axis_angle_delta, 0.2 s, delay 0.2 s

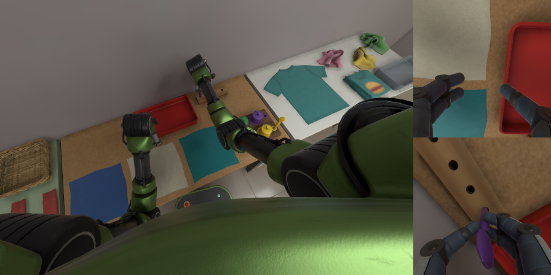R 719 -136 93, 0 0 -100, -94 35 0, 2, tips 0 -10 145, 12 10 146, -12 8 146. L 444 140 152, 0 0 -100, 100 9 0, 50, tips 0 34 146, 12 -33 146, -12 -33 146. Base. Camera 93 -15 795, 40 -10 -91, -25 -97 0

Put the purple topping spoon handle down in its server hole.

right position: -0.3 -0.8 4.6; rotation: 0.03 -0.04 -1.00 1.1; gripper: 0.0; thumb: 0.0 0.8 -0.4; index: 0.0 -0.8 -0.3; middle: 0.0 -0.6 -0.3
left position: 0.0 0.0 0.0; gripper: 5.0; index: 0.0 0.0 0.0; middle: 0.0 0.0 0.0
base: 0.0 0.0 0.0
